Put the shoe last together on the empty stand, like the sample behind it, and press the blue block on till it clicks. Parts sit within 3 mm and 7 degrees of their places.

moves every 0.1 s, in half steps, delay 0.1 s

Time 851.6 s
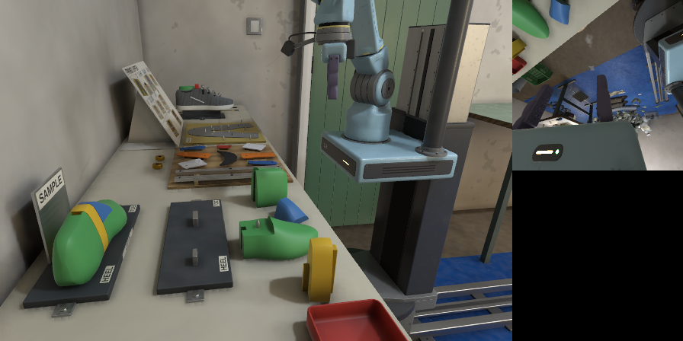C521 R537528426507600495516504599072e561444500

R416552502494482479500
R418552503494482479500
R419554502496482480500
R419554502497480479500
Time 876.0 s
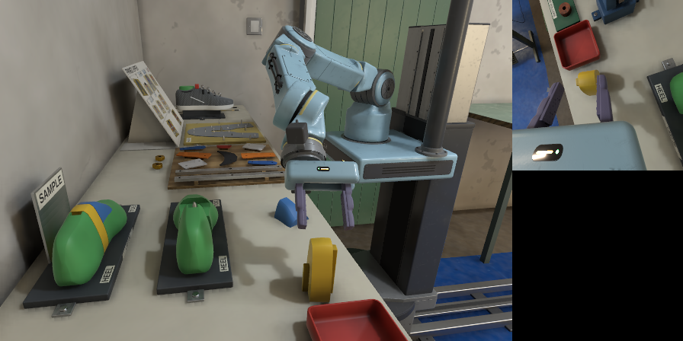C521 R518561351499564424400499501053e521506469

R498524487498502499500
R500540482498504499500
R504546480
R507546482
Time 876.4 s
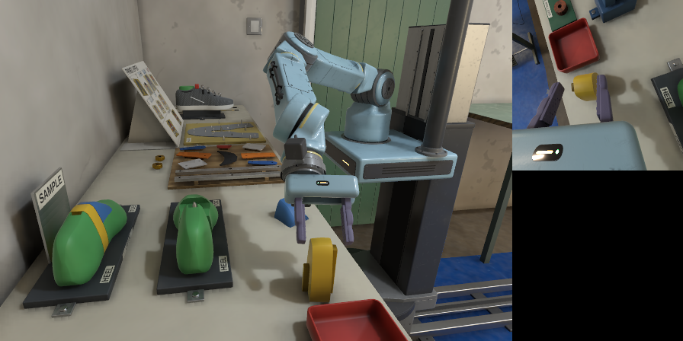C521 R518567348498564423400500503053e522510466

R506536487
R507522492
R504514495
hold
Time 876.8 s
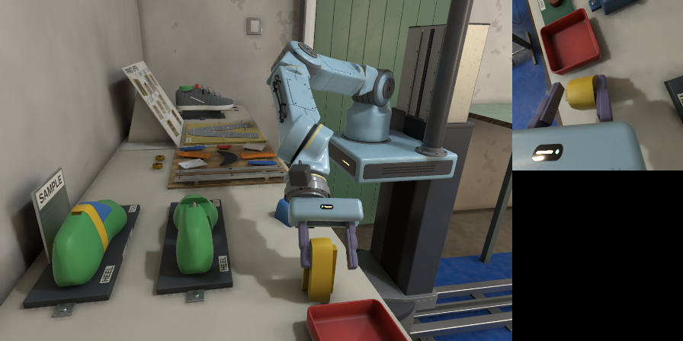C521 R520574345497564423400500503053e524515462

R501504498
hold
R500500500
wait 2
R500500500500500500460
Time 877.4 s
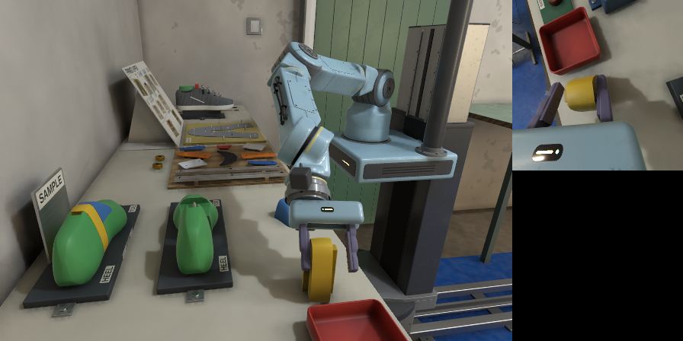C521 R520574345497564423400500503053e524515462

R500500500500500500460
R500500500500500500460
R500500500500500500460
R500500500500500500490
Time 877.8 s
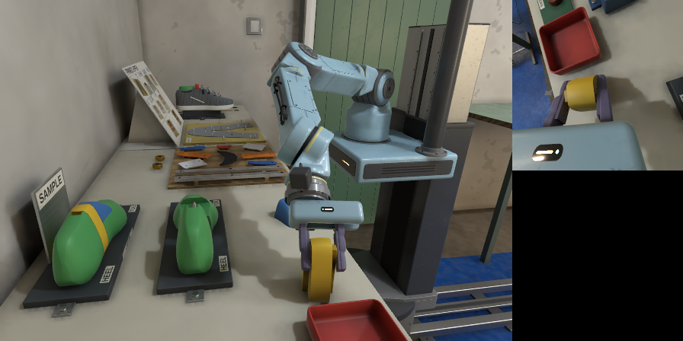C521 R520574345497564423400500503036e524515462

R500500500500500500490
R500498500500500500490
R500488500
R500476503500504500500
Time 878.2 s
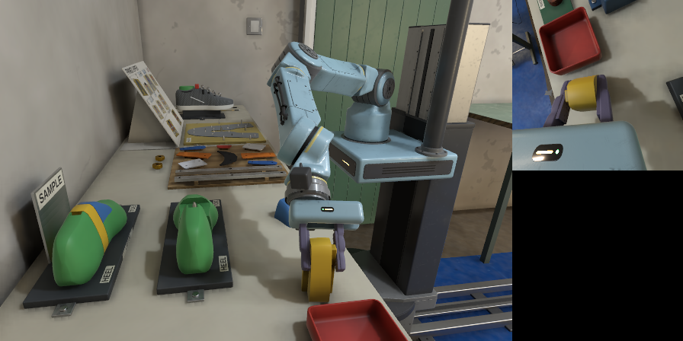C521 R520574345497564423400500503035e524515462

R499478507500512500500
R498484511500518500500e536434486
R495490515500522500500e546430484
R493490518500522500500
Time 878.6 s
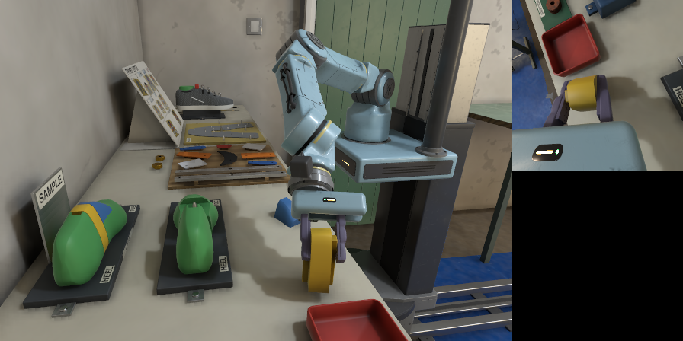C521 R520571347492564424401500511035e528506461

R494496519501522498500
R496496517501522498500
R495498522501526498500
R492500528500530500500
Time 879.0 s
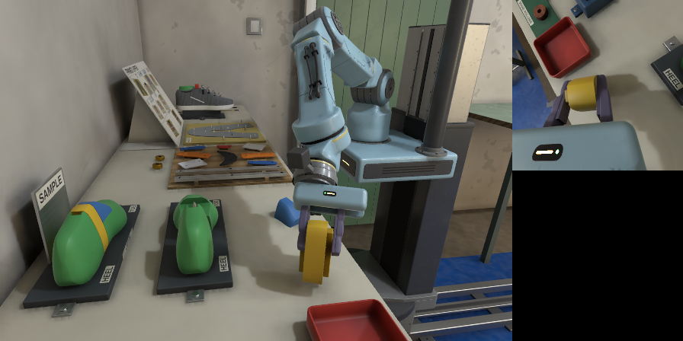C521 R518569350479564426404500527035e536496459

R489500531500534500500
R491502532500536500500e503490503
R494504532500536500500
R491506532500536500500
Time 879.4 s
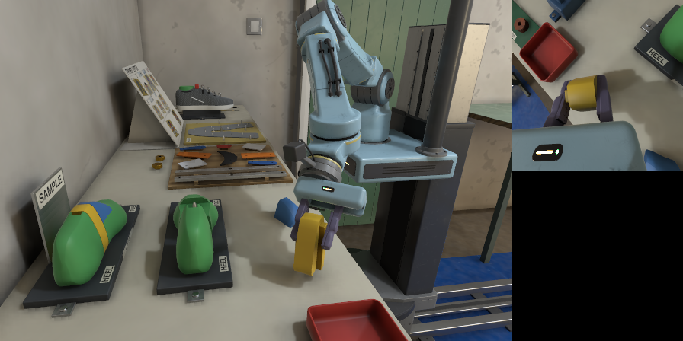C521 R516569357462564433413500549035e537493460

R492506530500536500500
R494510529500534500500
R496516523500528500500
R495524515500520500500
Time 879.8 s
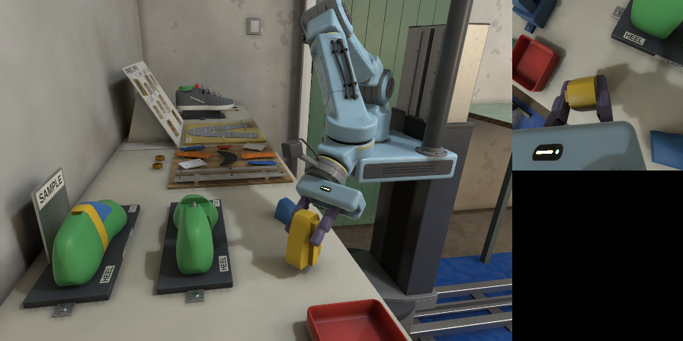C521 R514571363446564445429500570035e541491458

R499524507500512500500
R500518503
R502514501
R500514500
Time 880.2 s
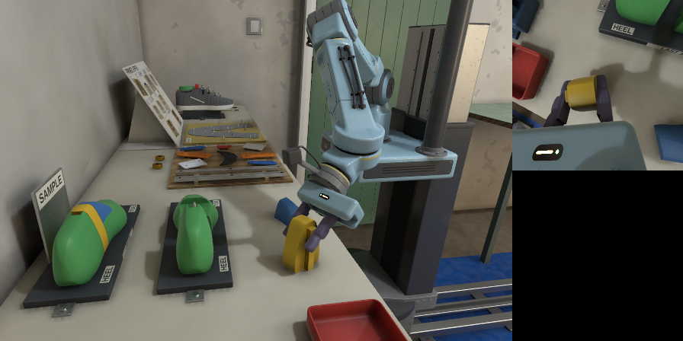C521 R514574365441564451436500577035e542493455

hold
hold
R500508500
R500504500501500498514
hold
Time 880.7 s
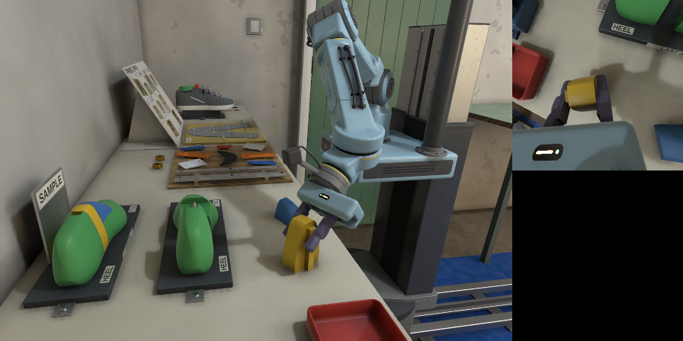C521 R514574365441564451436500577035e543493455

hold
R500498500500498500500
hold
R500494503
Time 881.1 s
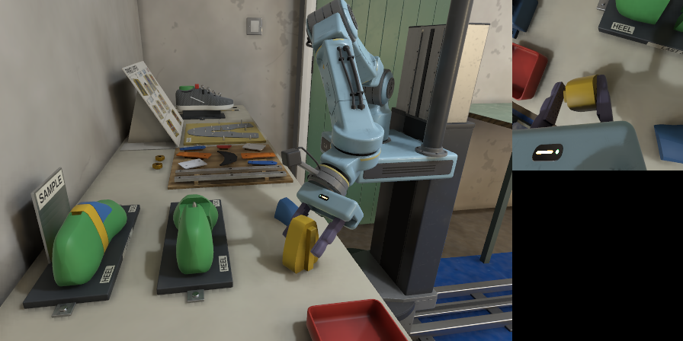C521 R514575365441564451436500577049e542493456

R500488506500500500519
R502472510500494500500
R504460511500488500500e488466529
R502464507500476500500
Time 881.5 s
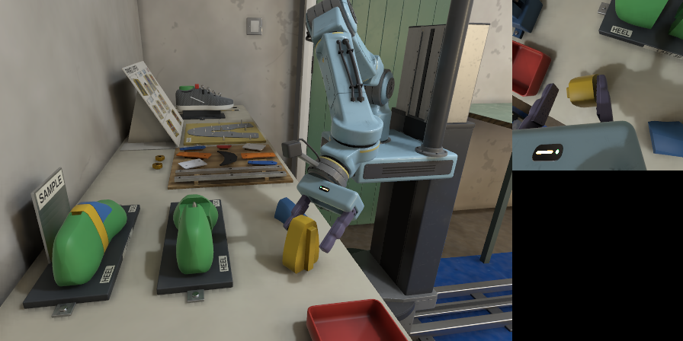C521 R514570367443564449434500575068e542490457

R500478500500468500500
R495486496500464500500
R495486496500464500500
R494488495500462500500
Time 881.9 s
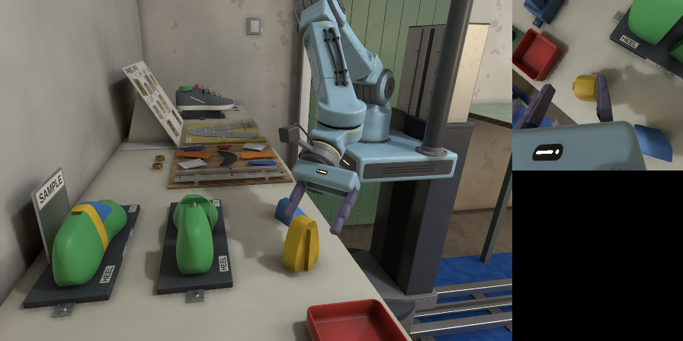C521 R514565367456564437418500557068e537485464

R494490495500462500500
R494490495500464500500
R494490495500464500500
R494492495500462500500
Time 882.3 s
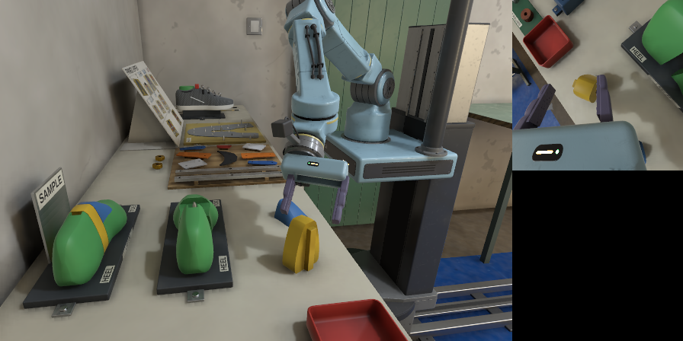C521 R513563366475564428405499533068e532485470

R494492495500464500500
R497490495500464500500
R497490495500462500500e525496480
R494492498500462500500
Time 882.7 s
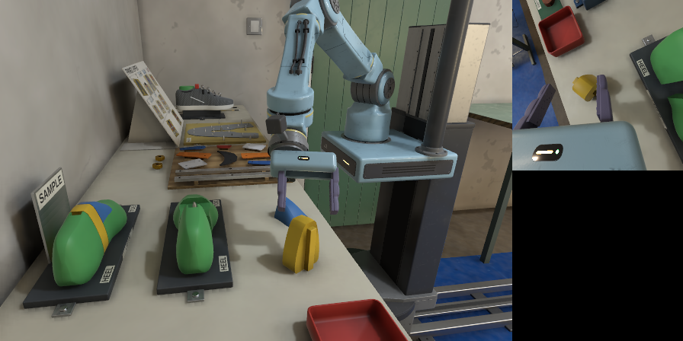C521 R512561365495564423400499506068e534483469

R495494496501464498500
R497496497501464498500
R497496497500462500500
R494496498500462500500
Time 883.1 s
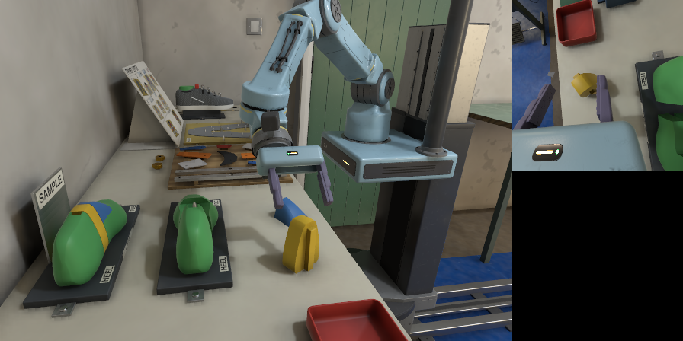C521 R511560364516564425402500478068e535486466

R495498496500462500500
R500500497500464500500
R498500499500468500500
R498502499500474500500
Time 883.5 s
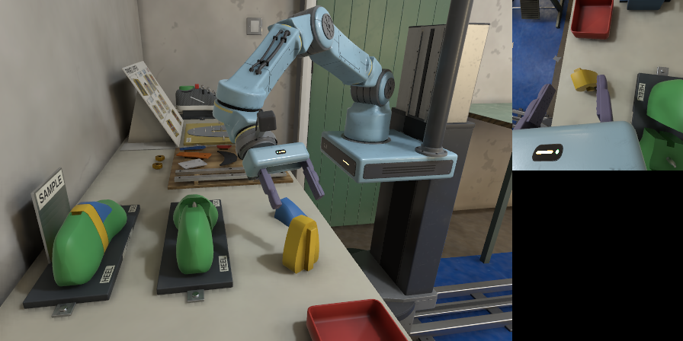C521 R510559363536564433412500453068e531495463

R500504500500482500500
hold
R500502500
hold
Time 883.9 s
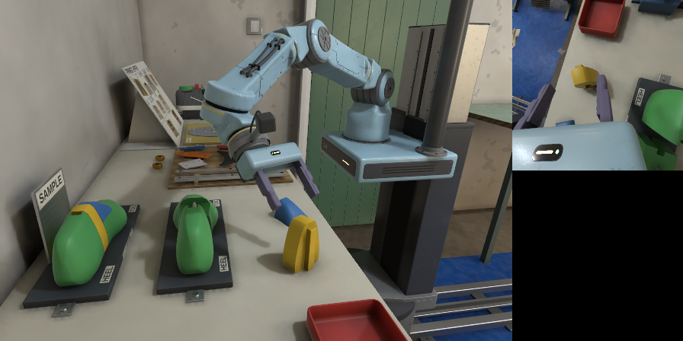C521 R510559363543565437418500443068e529502462

hold
hold
R504510495500498500500
R507526492
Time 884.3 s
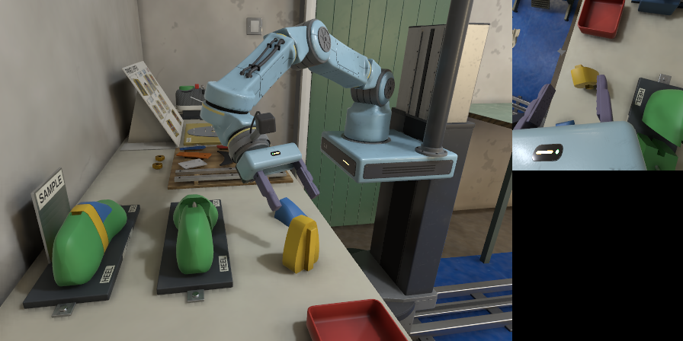C521 R510560363543564437417500444068e529502461

R510544488
R513552488500498500500
R515548492
R514538496
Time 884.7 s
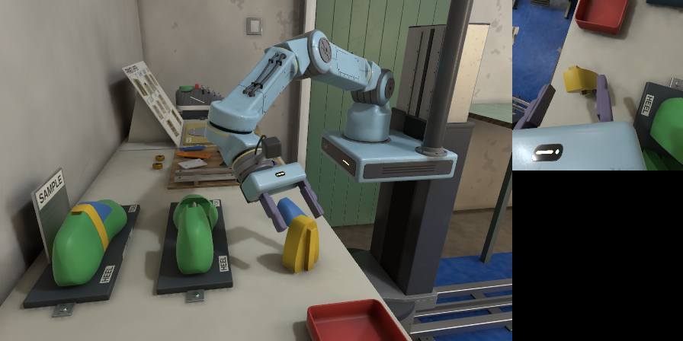C521 R512569361544565438418500442068e530508459

R510524498
R507516498
R504508498
hold
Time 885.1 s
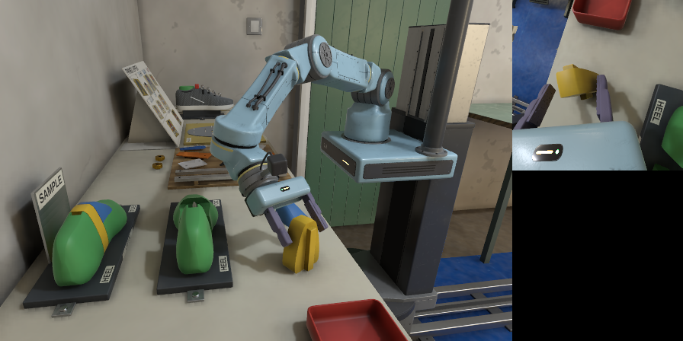C521 R514574360544565438419500442068e530511458

hold
hold
R500500500500500500460
R500500500500500500460
R500500500500500500460
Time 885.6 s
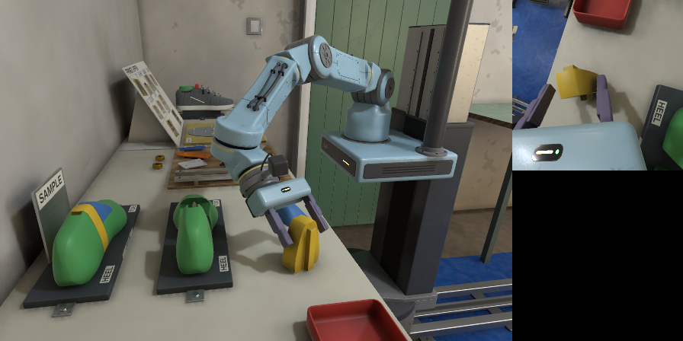C521 R514574360544565438418500442066e530511458

R500500500500500500460
R500500500500500500460
R500500500500500500490
R500498500500500500490
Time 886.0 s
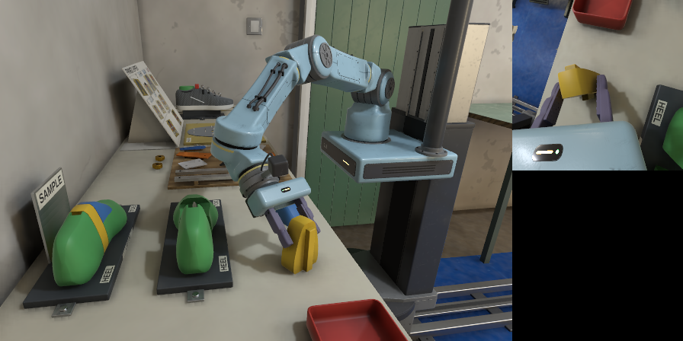C521 R515574360544565438419500442048e530511458

R499486502500500500490
R493468502500502500500
R471448509500510500500
R449436517498520499500
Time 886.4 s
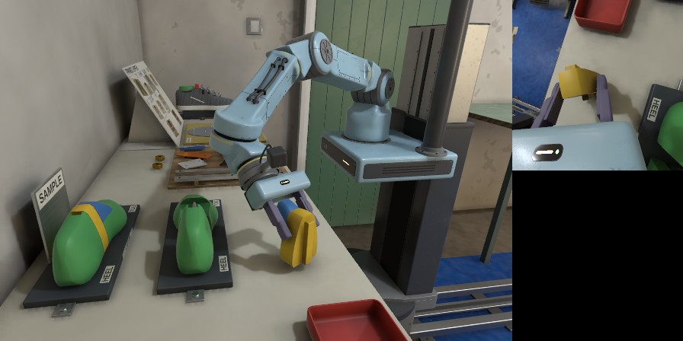C521 R513570361543565437418500443048e530509458

R429434524498524499500
R420442526500526500500
R414450526501526498500
R413452528500526500500
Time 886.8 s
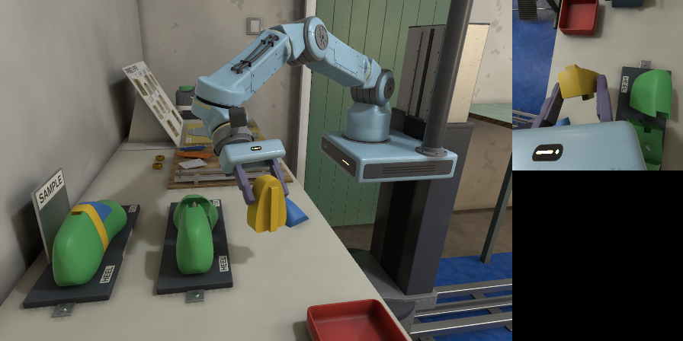C521 R498557365531564430409500459048e528501464

R409458529500526500500
R409462529500528500500
R413472528500528500500
R424484524500526500500
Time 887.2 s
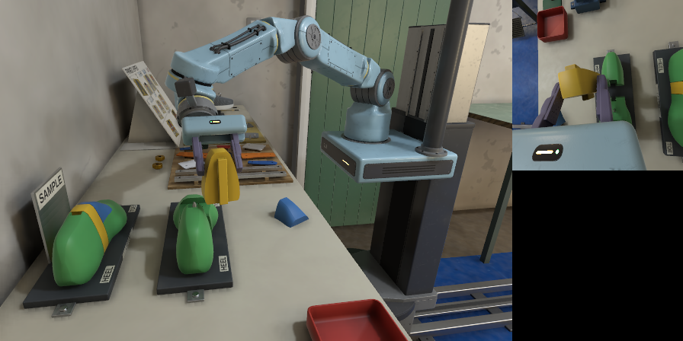C521 R478548371517564425402501478048e525500468

R446500517500520500500
R471510509499512502500e489506509
R490508502
R497504500500502500500
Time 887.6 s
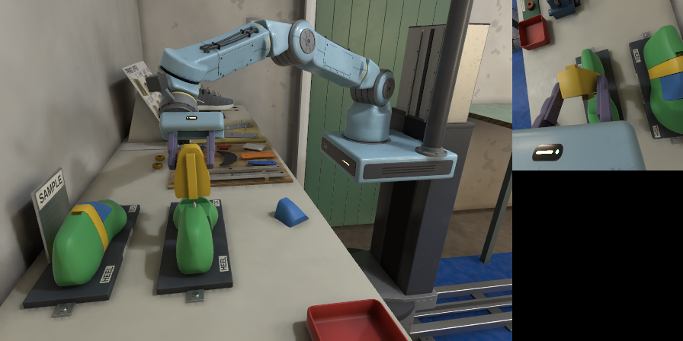C521 R468548374507564424400500490048e522502470

R500500500
hold
hold
hold
R503500497
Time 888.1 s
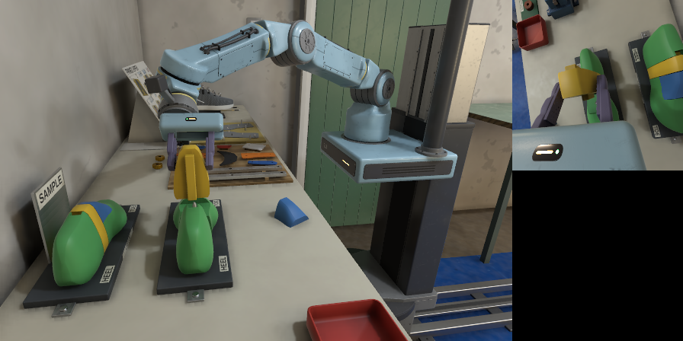C521 R468548374507564424400500491048e522502470

R502500494
R502502494
R501504498
R502512501500502500500
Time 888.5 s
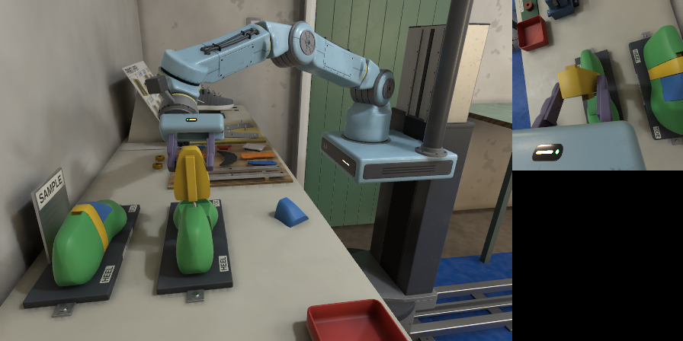C521 R468549374507564424400500491048e522503469

R500522500
R501528498
R501530498
R501530498
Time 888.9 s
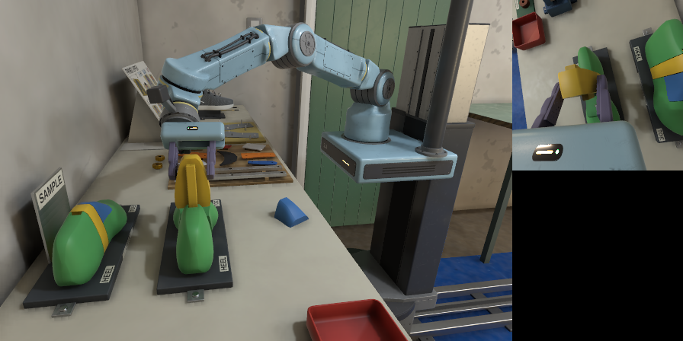C521 R469553373506564424400500492048e522503469

R500528497
R500524497
R501518498
R500520500
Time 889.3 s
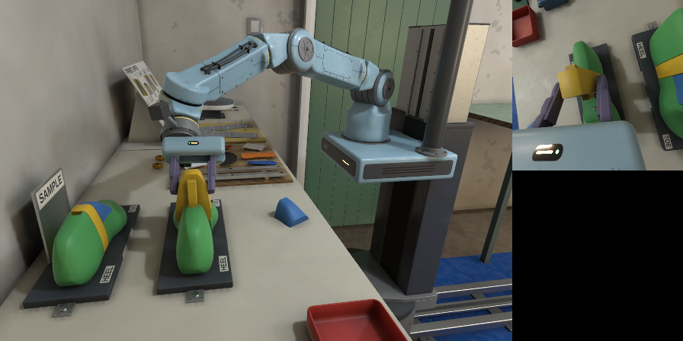C521 R469559373506564424400500492048e521507468

R500524500
R500530500
R500534500
R500534500
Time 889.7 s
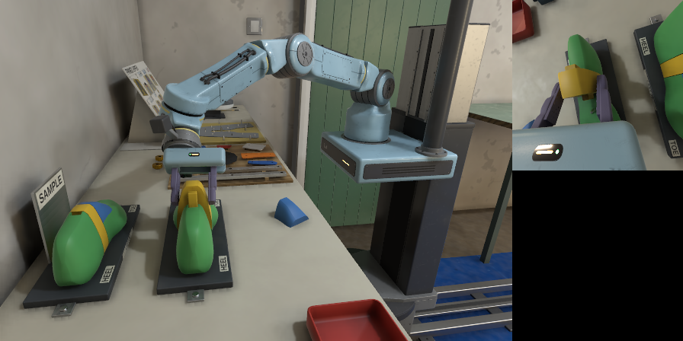C521 R469564373506564424400500492048e520509468

R500530500
R500520500
R499510502
R500506503
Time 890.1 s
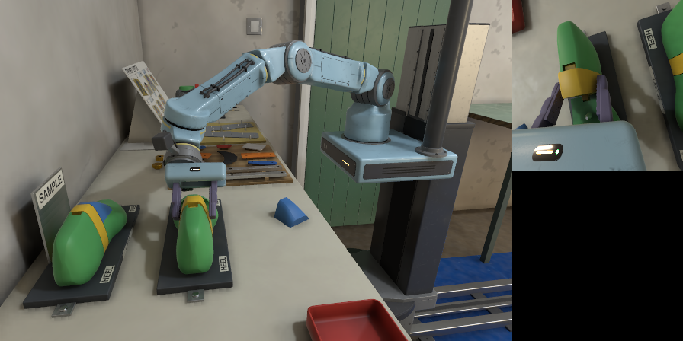C521 R469571373506564424400500492048e520513467

R502502501
hold
hold
R500502500
R500502500500500500514
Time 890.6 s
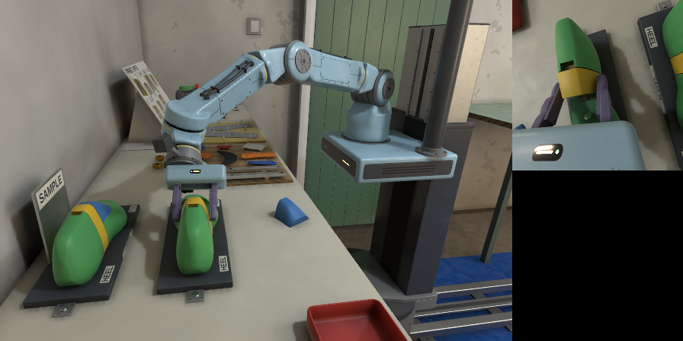C521 R469571373506564424400500492048e520513468

R500504500
hold
hold
R500500500
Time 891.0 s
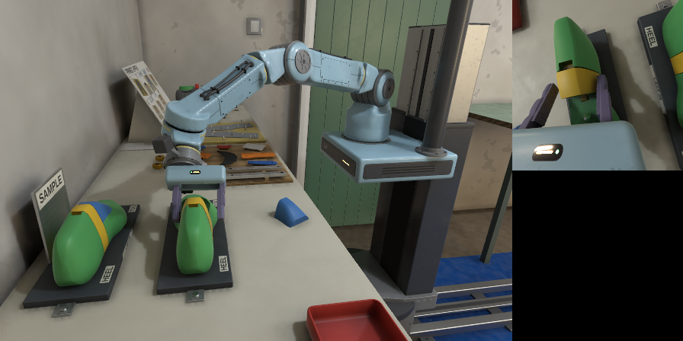C521 R469572373506564424400500492062e520513468

R497494500
R493484505500500500507
R494460513500504500500
R496440523500510500500
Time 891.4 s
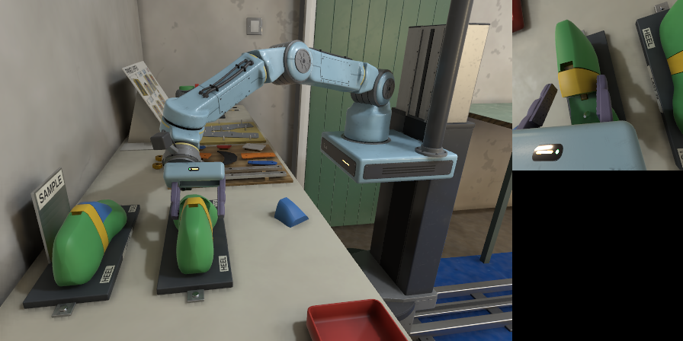C521 R468569374506564424400500492069e520513468

R506440524500522500500
R513458522500534500500e524402524
R520474520500538500500e530414520
R521480521500538500500
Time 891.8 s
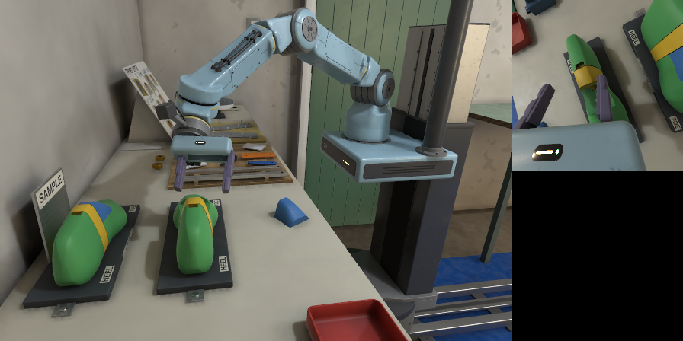C521 R469558378492564424401500511069e523495472

R528486519500538500500
R530490518500538500500
R530496518500540500500
R532498517500540500500
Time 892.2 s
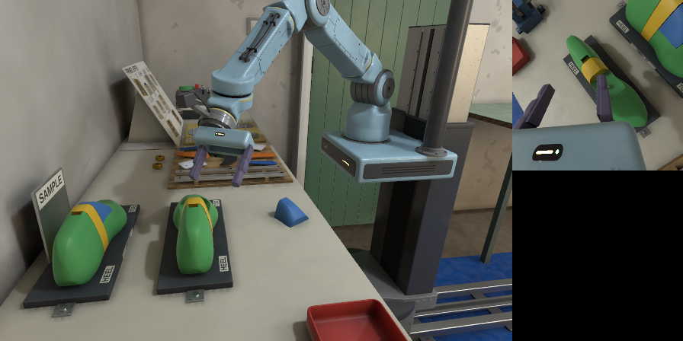C521 R475556383470564429408500539069e530481475

R533500520503540500500e507476517
R533500520500538500500e516478503
R535502514500538500500e525482490
R534504516500540500500
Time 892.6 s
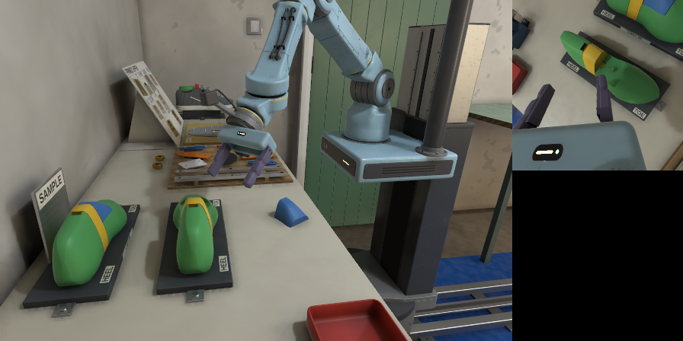C521 R483556387451564441423500563069e532475478

R537508519500540500500
R537506519500538500500
R537506519500538500500
R538510517502538501500
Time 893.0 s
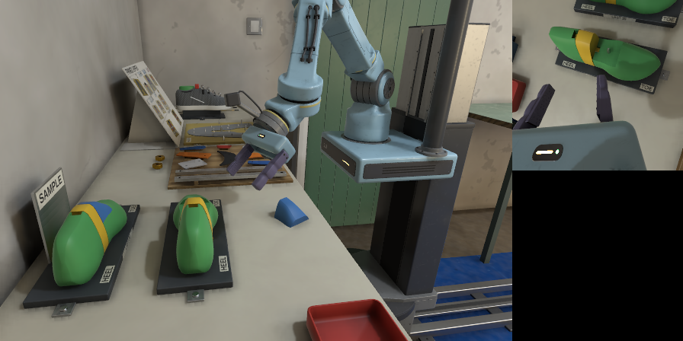C521 R490557391437564457444500583069e539472474

R538510517500540500500
R538510517501540498500
R538512517501540498500
R538514517500538500500
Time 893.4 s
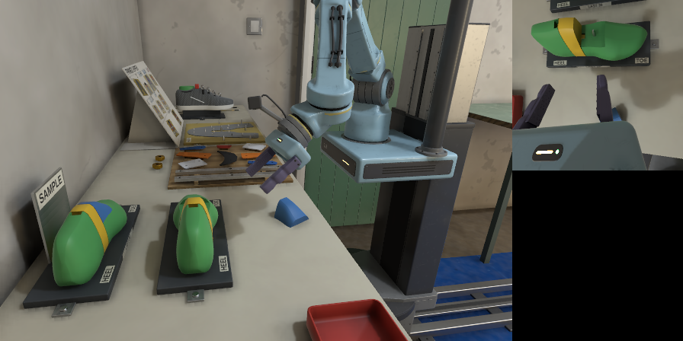C521 R498559395427565478471500596069e547472467

R540512518500538500500
R540512518502538501500
R539514516502538501500
R539514516500540500500
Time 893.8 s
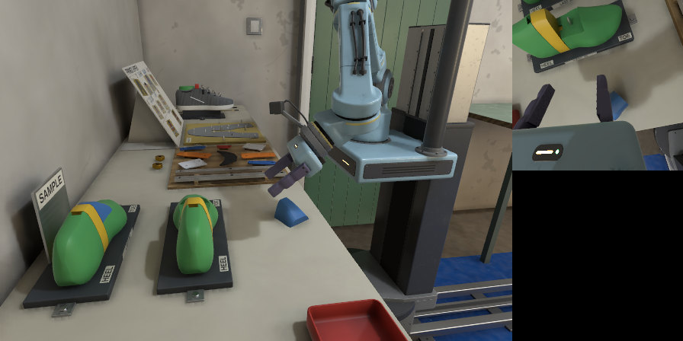C521 R507562399423564500499500600069e554474461

R539514516500540500500
R539516516500538500500
R538516517500538500500
R538516517500540500500
